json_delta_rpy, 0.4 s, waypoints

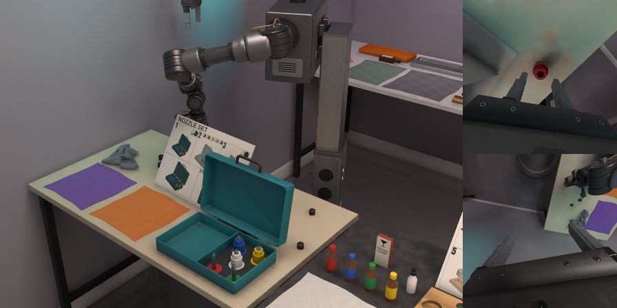R 520 -86 551, 0 0 -100, 0 100 0, 110. L 436 135 81, 0 0 -100, 2 -100 0, 50. Base. Camera -389 2227 1230, 27 -84 -47, -95 -30 -2

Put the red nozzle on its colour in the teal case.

{"right": {"position": {"x": 0.1, "y": 0.1, "z": -0.1}}, "left": {"position": {"x": 2.0, "y": -0.6, "z": -35.6}, "rotation": {"roll": -0.1, "pitch": 0.0, "yaw": 0.1}, "grip": 0.40}}
